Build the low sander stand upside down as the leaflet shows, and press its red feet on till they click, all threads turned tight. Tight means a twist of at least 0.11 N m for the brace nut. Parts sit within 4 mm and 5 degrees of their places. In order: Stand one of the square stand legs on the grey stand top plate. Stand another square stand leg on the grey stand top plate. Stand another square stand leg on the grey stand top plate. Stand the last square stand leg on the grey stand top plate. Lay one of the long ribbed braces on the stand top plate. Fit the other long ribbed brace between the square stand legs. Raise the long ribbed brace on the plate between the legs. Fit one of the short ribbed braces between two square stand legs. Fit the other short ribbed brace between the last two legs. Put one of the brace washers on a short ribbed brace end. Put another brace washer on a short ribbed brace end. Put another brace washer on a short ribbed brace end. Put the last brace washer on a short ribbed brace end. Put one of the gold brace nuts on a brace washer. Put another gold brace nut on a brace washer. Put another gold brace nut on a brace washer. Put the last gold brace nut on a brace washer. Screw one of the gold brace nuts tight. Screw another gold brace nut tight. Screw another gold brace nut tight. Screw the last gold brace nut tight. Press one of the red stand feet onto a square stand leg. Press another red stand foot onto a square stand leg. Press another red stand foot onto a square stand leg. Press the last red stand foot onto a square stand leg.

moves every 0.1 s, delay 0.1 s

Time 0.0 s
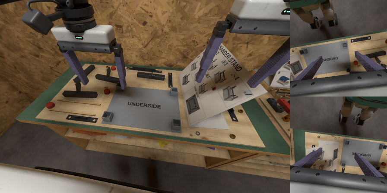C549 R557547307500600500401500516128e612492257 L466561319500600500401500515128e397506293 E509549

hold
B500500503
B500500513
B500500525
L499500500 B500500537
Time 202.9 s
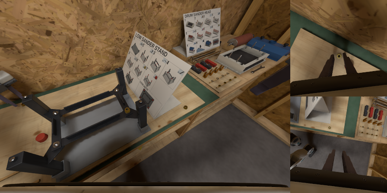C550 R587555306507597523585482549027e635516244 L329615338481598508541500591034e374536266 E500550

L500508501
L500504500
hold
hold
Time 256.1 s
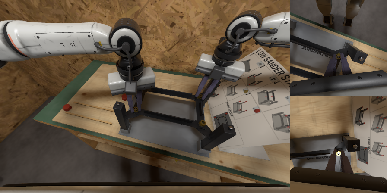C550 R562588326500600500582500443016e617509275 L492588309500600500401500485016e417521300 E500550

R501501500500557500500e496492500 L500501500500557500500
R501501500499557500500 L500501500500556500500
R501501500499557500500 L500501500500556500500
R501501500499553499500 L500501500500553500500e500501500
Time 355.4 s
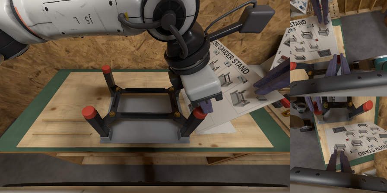C550 R587555305508597523527476593013e635519247 L546561293554584500500500400013e435513301 E500550

L500505500
L501507500
L502508500
L502511500e502500500
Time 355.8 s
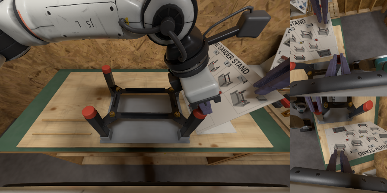C550 R587555305508597523527476593013e635519247 L546563293555584500500501400013e435514302 E500550

L503513500
L503514500
L504515500
hold
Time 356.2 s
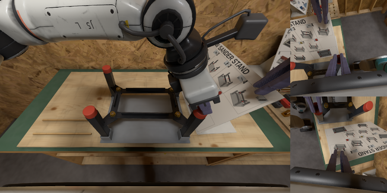C550 R587555305508597523527476593013e636519247 L546563294556583501500501400013e435513302 E500550

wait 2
R502501501500500500540 L502501500
R502501501500500500540 L496489500500500500540
R501499501500500500540 L477482499500500499540
R498498500500500500540 L455483497500500499540
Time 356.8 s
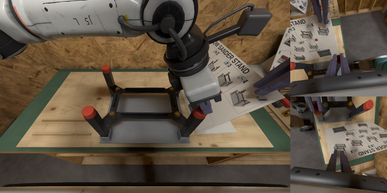C550 R587555305508597523527476593013e635519247 L545561293555584500500500400013e433512301 E500550

R498499500500500500540 L447486496500500500540
R500501500500500500530 L447488496500500501526
L447489496
L447489496
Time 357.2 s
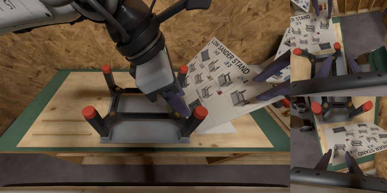C550 R587555305508597523527476593053e635519247 L524554292556583501501501400053e413512296 E500550

L447489496
L447488496e453506468
L447488497
L447488496
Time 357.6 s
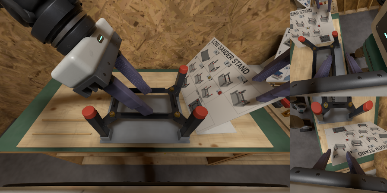C550 R587555305508597523527476593060e635519247 L500549290556583501501501400053e392516284 E500550

R500500500 L446489496
L446488496
L447488496
L447488497
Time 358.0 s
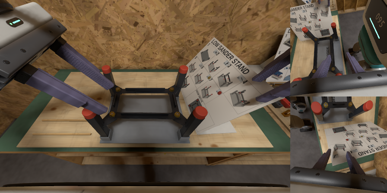C550 R587555305508597523527476593060e635520247 L477544289556583501501501400060e375521267 E500550

L447488497
L447488496
L447488496
L448488497
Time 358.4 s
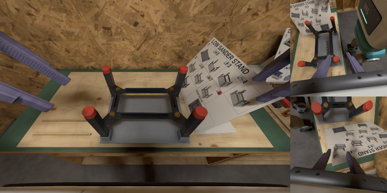C550 R587555305508597523527476593060e635519247 L453539287555583501501501400060e367526249 E500550

L456490498
L468493498
L483497499
L494499500
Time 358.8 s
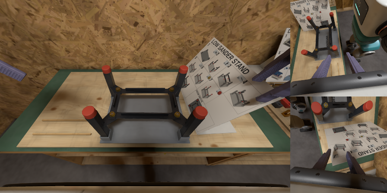C550 R587555305508597523527476593060e635519247 L435535286555583501500501400060e365528239 E500550

L499500500500500500500
hold
hold
hold
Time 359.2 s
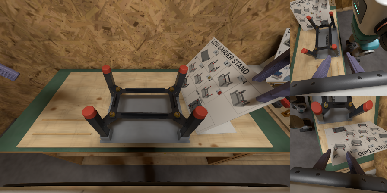C550 R587555305508597523527476593060e635519247 L433534286555583501500501400060e364528238 E500550

hold
hold
hold
hold
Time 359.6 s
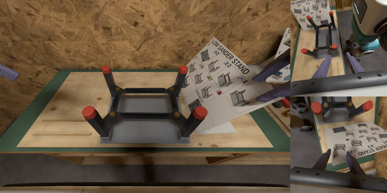C550 R587555305508597523527476593060e635519247 L433534286555583501500501400060e364528238 E500550

hold
hold
hold
hold
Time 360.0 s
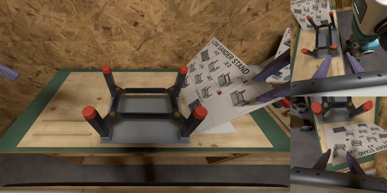C550 R587555305508597523527476593060e635519247 L433534286555583501500501400060e364528238 E500550

done
